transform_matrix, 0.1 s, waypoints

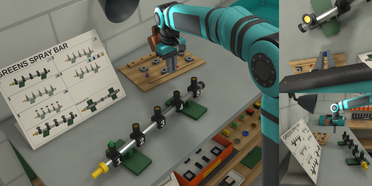R 712 -93 114, 0 -1 -100, -10 99 -1, 11. Base. Camera -133 446 782, 72 -33 -61, -49 -87 -10
matrix: -0.995 -0.102 -0.004 0.712 -0.102 0.995 -0.008 -0.093 0.005 -0.008 -1.000 0.114; gripper: 0.011
base: 0.000 0.000 0.000

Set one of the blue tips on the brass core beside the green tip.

matrix: -0.995 -0.102 -0.005 0.662 -0.102 0.995 -0.004 -0.019 0.006 -0.003 -1.000 0.124; gripper: 0.009
